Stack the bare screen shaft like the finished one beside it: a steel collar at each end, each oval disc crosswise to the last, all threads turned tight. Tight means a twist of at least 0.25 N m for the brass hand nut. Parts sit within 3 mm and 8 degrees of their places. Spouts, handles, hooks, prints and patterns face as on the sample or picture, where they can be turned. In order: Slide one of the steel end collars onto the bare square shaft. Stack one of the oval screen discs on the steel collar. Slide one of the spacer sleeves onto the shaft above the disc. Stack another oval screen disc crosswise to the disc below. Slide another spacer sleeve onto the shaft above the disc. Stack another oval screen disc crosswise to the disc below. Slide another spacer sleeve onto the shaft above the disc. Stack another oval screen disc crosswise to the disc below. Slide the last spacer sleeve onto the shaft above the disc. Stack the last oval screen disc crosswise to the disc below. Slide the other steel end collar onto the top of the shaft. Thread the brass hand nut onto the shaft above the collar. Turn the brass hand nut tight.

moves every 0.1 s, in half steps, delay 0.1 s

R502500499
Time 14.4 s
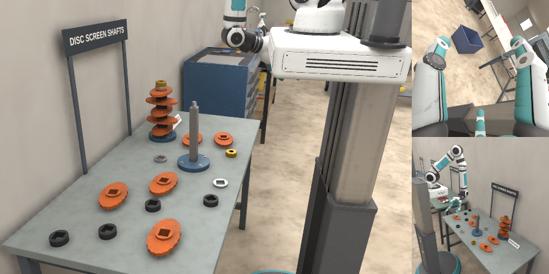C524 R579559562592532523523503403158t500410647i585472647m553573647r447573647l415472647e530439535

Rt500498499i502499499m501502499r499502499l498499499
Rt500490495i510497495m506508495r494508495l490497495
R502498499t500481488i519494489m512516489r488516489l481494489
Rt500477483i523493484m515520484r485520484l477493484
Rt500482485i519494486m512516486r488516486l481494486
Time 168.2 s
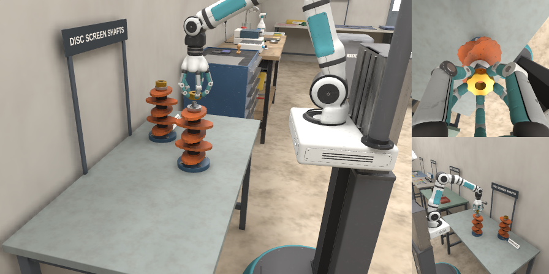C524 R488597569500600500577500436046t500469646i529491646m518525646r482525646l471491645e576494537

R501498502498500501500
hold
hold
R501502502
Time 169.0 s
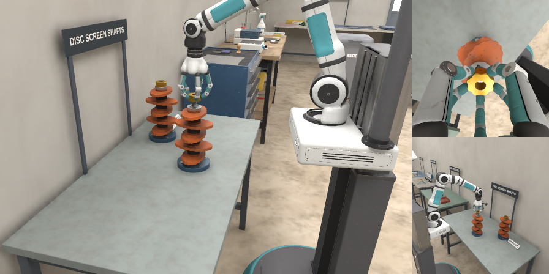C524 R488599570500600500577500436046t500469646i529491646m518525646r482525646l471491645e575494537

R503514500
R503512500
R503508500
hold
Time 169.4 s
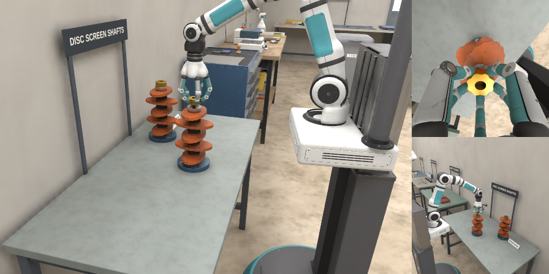C524 R488603570500600500577500436046t500469646i529491646m518525646r482525646l471491645e573495538

R503498500
hold
hold
R503498500500542500500t500525486i468509481m480473480r522473479l531509481
R503498500500586500500t500528484i465511477m477470476r525470475l535511477
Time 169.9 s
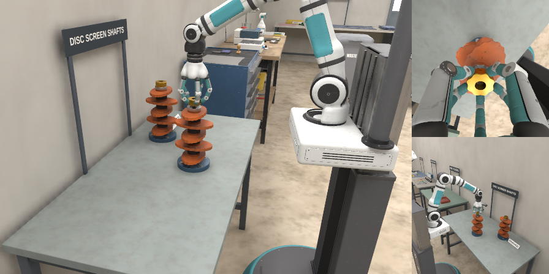C524 R488603570500600500577500436046t500469646i529491646m518525646r482525646l471491645e573495538

R503498500500604500500i465511477l535510477
R503498500500606500500t500529483i464512476m475470475r524469474l536509476
R503498500500606500500r524468474l537508476
R503498500498604501500t500529483i464513475m474470474r524468473
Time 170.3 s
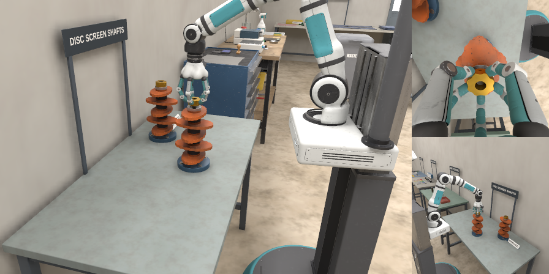C524 R488603570500600500527500404045t500470646i529490645m519524646r483525645l471492645e573495538

R503498500498604501500
R503498500500606500500
R500498500500606500500m474469474r525467473l538508475
R500496500498606501500
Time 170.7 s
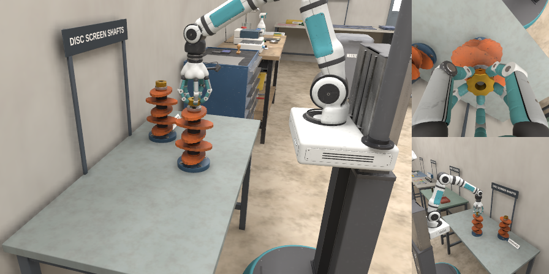C524 R488603570500600500443500418045t500470645i528490645m519525645r482525645l471492645e573495538

R501496502498604501500
R501496502500604500500
R501496502500606500500
R501496502498606501500
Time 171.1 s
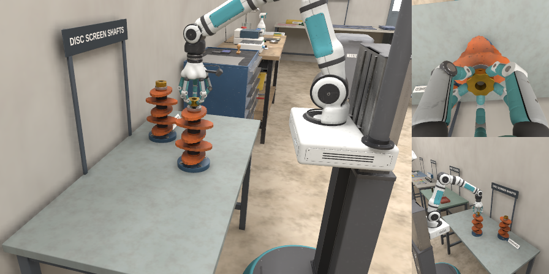C524 R488603570500600500402500481045t500470645i529490645m519525646r483525645l471492645e573495538

R501496502498606501500
R501496502500604500500
R501496502501604502500
R501496502501606502500
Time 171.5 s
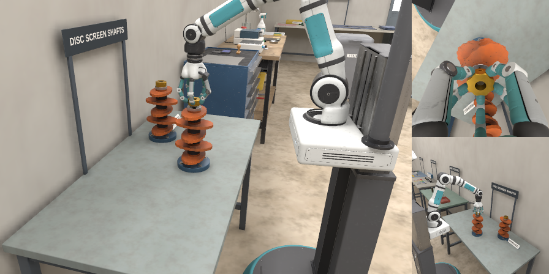C524 R488603570501600500417500556045t500470645i529490645m519524645r483525645l471492645e573495538

R501496502498606501500
R501496502498604501500t500530482i464514475m473470473r524467472
R501496502501604502500
R501496502501606502500
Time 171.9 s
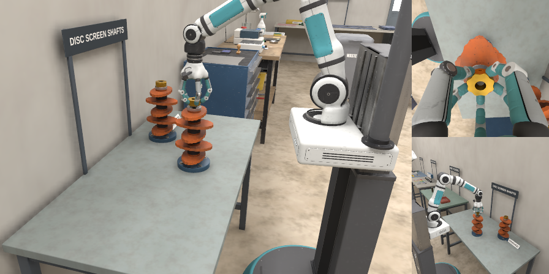C524 R488603570500600500480500598045t500470645i528490645m519525645r482525645l471491645e573495538

R501494502500606500500
R503494503498606501500
R503496503501604502500t500526486i468510480m477472478r523471477l534508479
R504496502501604502500t500511495i485505493m490487493r511487493l515504493
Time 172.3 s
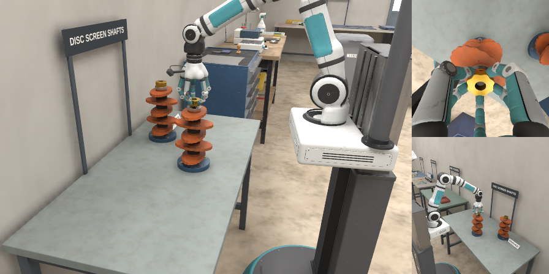C524 R488604570500600500555500583045t500470645i529492645m517526645r481524645l471490645e573495538

R503496500500606500500t500499500i500499500m501500500r501500500l500501500
R503496500500606500500r500501500l500501500
R503496500500604500500i501500500l500501500
R503498500500576500500t500500499m499500500r500500499l500500499
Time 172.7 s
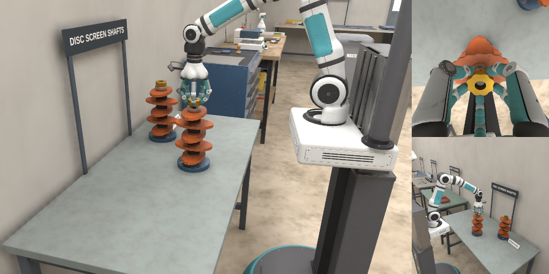C524 R488603570500600500598500520049t500467646i530490646m519527646r480526646l469490646e573495538

Rt500499500i501500500m500501500r499501500l499499500
R503500500500478500500t500494500i506499500m503505500r496505500l495497500
R503500500500430500500t500492500i508497500m504507500r496506500l493497500
R503500500500402500500t500494500i506498500m504505500r497505500l494498500
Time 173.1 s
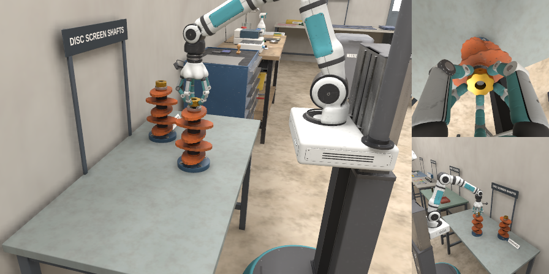C524 R488603570500600500600500494053t500465646i532490646m520528646r479528646l468490646e573495538

R501498502500394500500l497499501
R501498502500394500500t500500501i501499501r500501501
R503498500500394500500
R503498500500394500500
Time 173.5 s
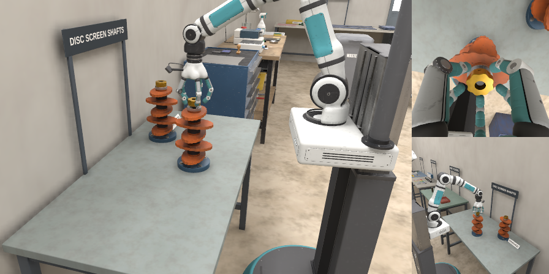C524 R488603570500600500583500556065t500459646i538488646m524533646r476532646l462488646e573495538

R503498500500394500500
R501498502498394501500
R501498502498394501500
R503498500500394500500
